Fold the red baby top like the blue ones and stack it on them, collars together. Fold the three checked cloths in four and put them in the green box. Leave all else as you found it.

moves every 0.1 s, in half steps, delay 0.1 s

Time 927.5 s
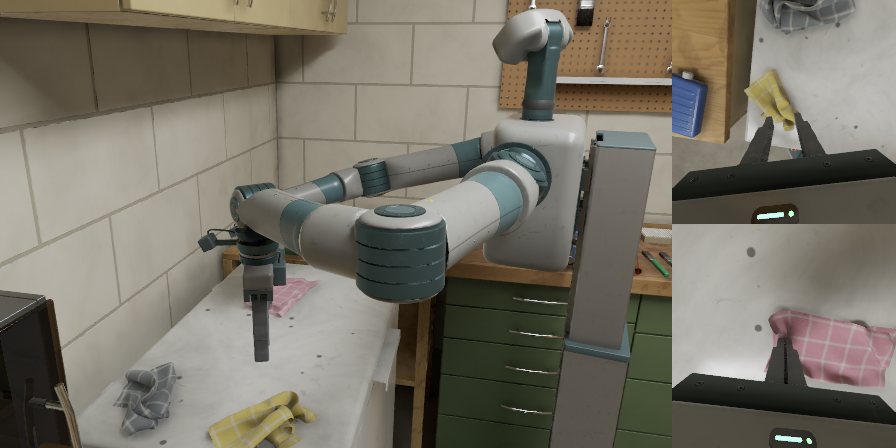C518 R456666586499600499540501592002e528587632 L469630468500600500490500599039e521556401

R505472507490500504500
R508470511488500504500
R508468513486500504500
R511464517483500507500
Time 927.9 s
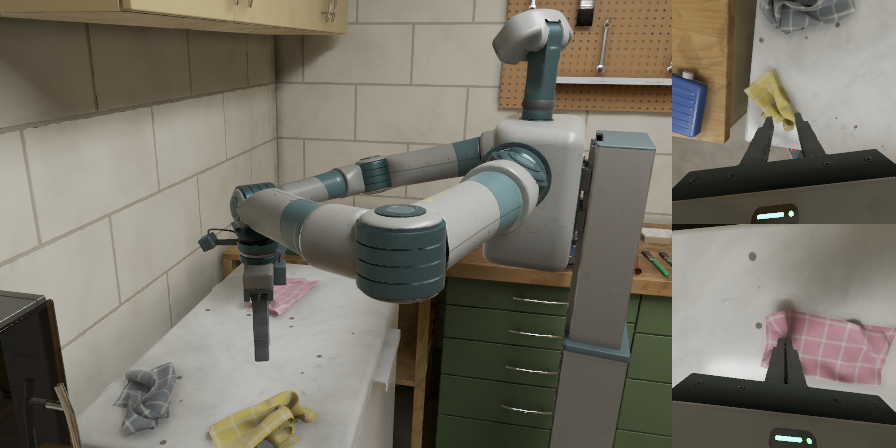C518 R456662587497600494540507591002e529586637 L469630468500600500490500599039e521556401

R511464520481500507500
R514464526481500507500
R515466528481500507500
R517470530483500507500
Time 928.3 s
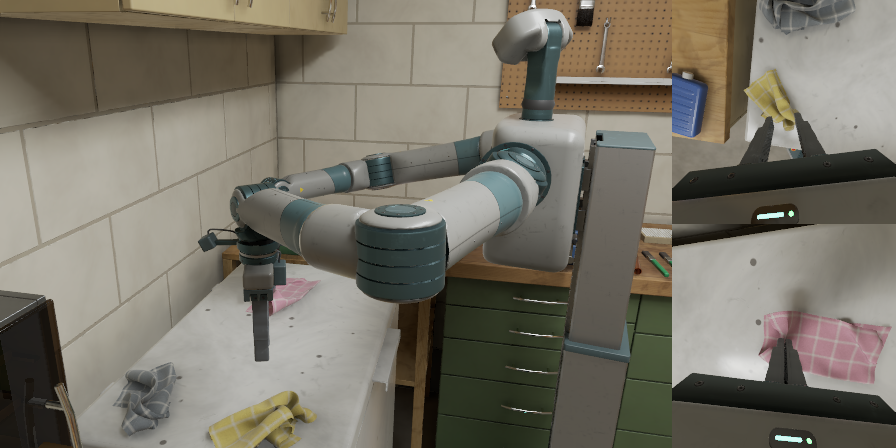C518 R458656591493598484540518590002e533586647 L469630468500600500490500599039e521556401

R517474530483500507500
R517478532485500506500
R517480534485500506500
R517484534485500506500
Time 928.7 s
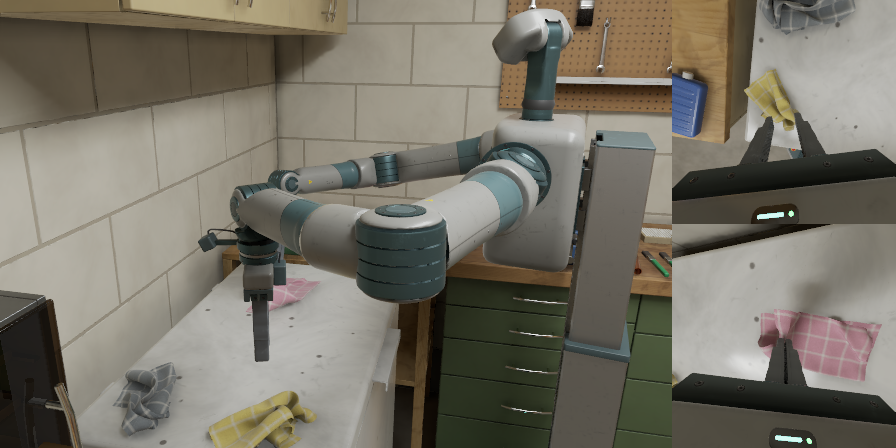C518 R460652596489596474539528588002e539587657 L469630468500600500490500599039e521556401

R515486534487500506500
R515490530488500504500
R512492522492500503500
hold
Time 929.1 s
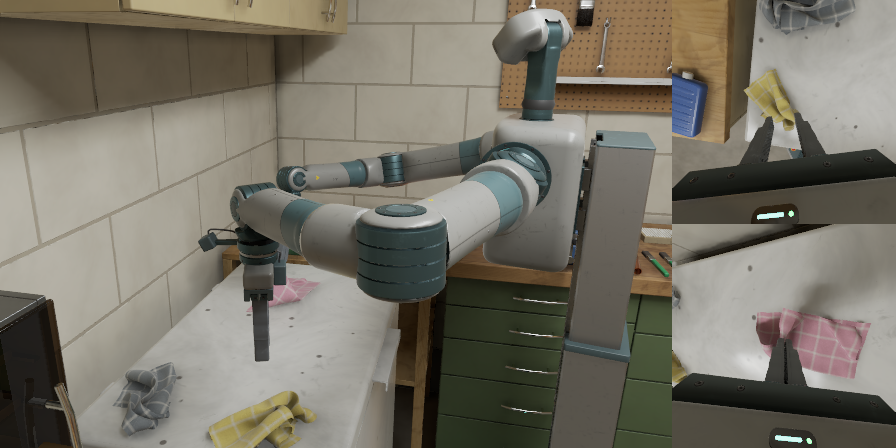C518 R462650601486593467538536585002e545589665 L469630468500600500490500599039e521556401

hold
hold
R502498502
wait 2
R499498496
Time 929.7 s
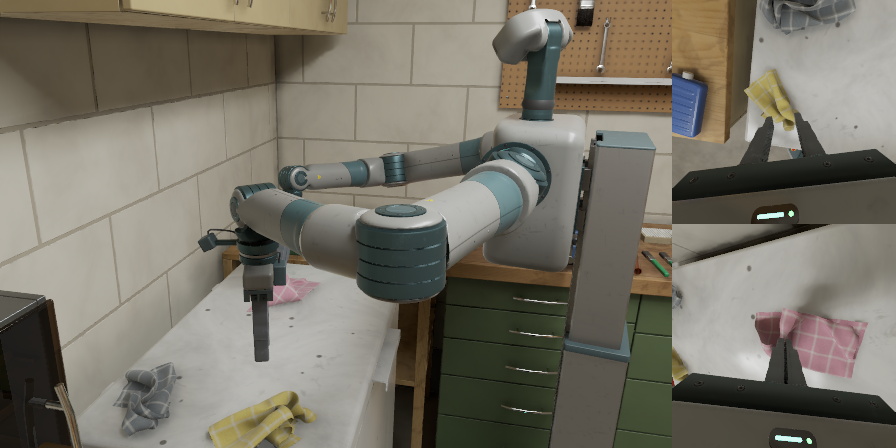C518 R463650602486593466538537585002e547589667 L469630468500600500490500599039e521556401

R496500490502500500500
R491502481506500497500
R488504474510500496500
R485506468512500496500
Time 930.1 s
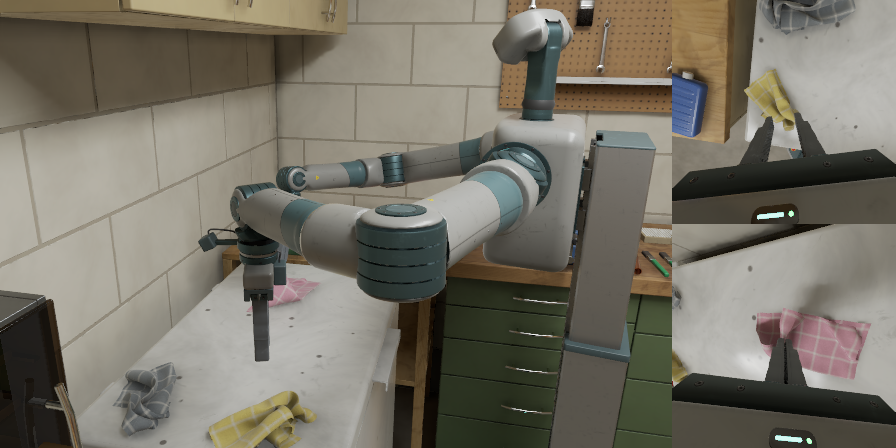C518 R461650600487594468538535586002e545589665 L469630468500600500490500599039e521556401

R485510466514500496500
R485512466514500496500
R487516468515500496500
R487520470517500495500
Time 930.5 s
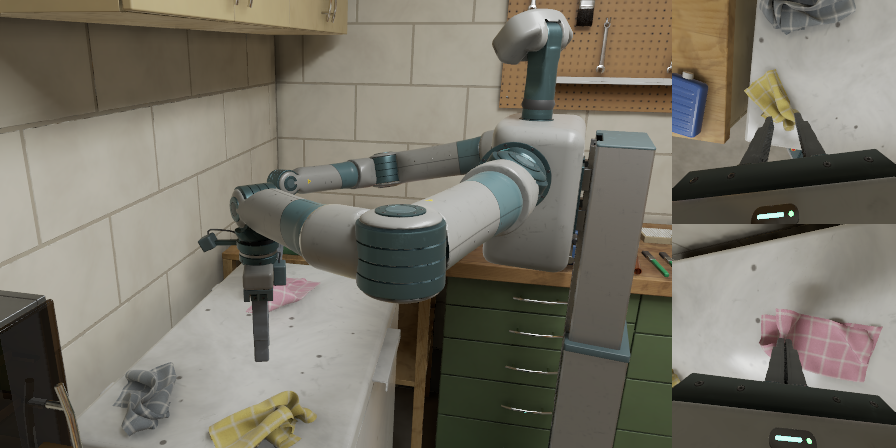C518 R458653594490596475539527588002e539587657 L469630468500600500490500599039e521556401

R487524468517500493500
R487530470519502493500
R488532474519502493500
R493530481517500493500
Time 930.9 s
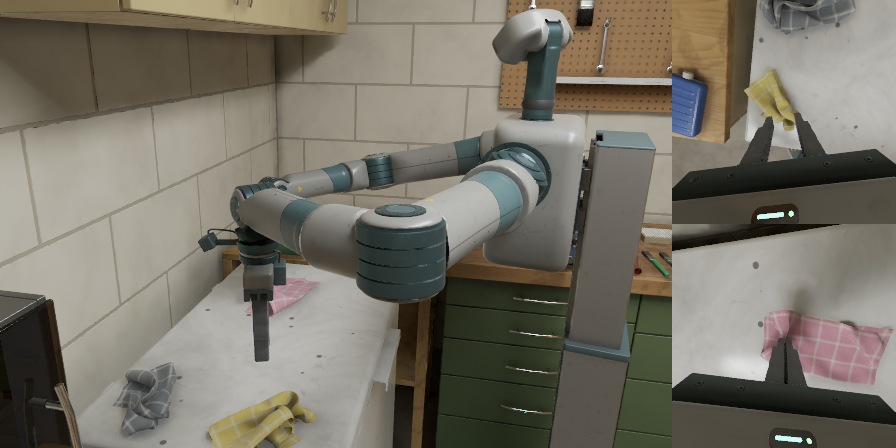C518 R456657589494599485540516590002e533586646 L469630468500600500490500599039e521556401

R496526488517500493500
R501522496515500496500
R504518501514500496500
R507516507512500496500
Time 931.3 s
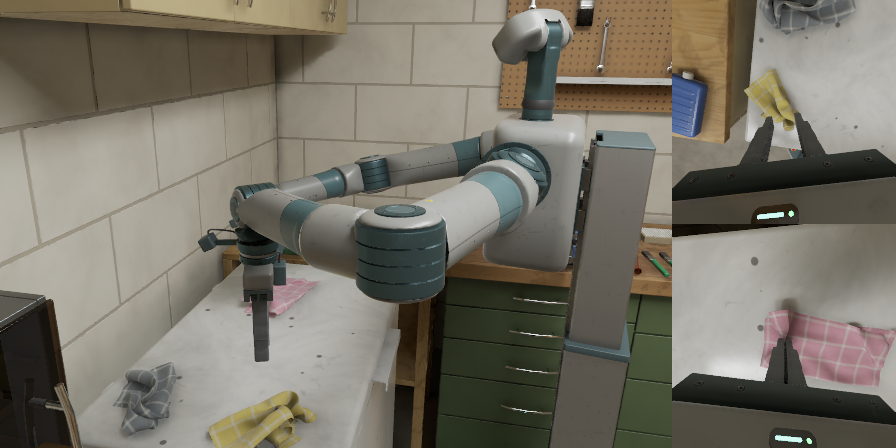C518 R455662587498600495541506591002e529586636 L469630468500600500490500599039e521556401

R509512509510500496500
R510508511508500497500
R510504511
hold
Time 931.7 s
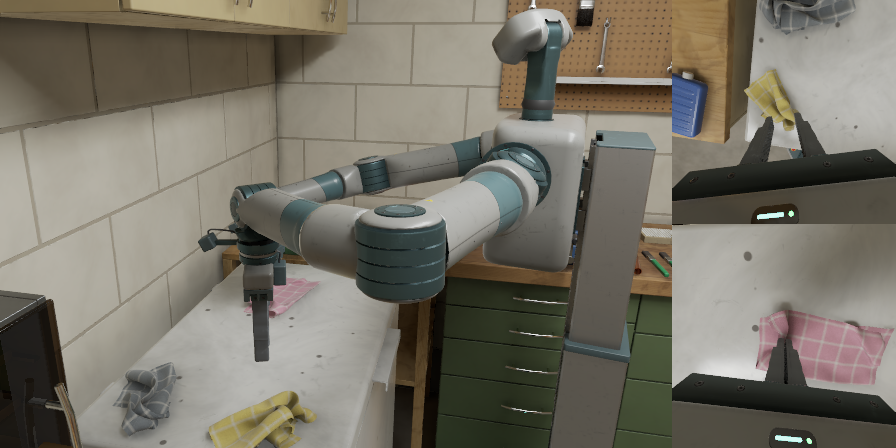C518 R456664588500600500541500591002e528586633 L469630468500600500490500599039e521556401

R505500505502500500500
hold
hold
hold
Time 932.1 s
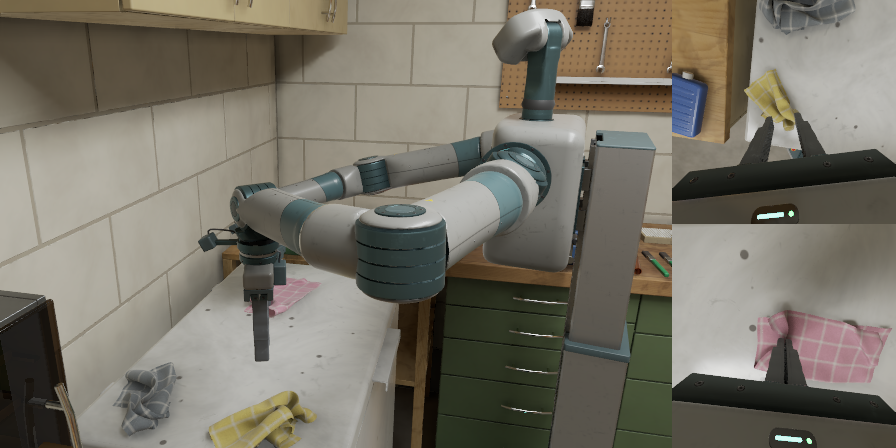C518 R456665589500600501541499591002e528586633 L469630468500600500490500599039e521556401

R504496499
R502494500500500500510
R502492498500500498506
R499492496500500498513
R499494494
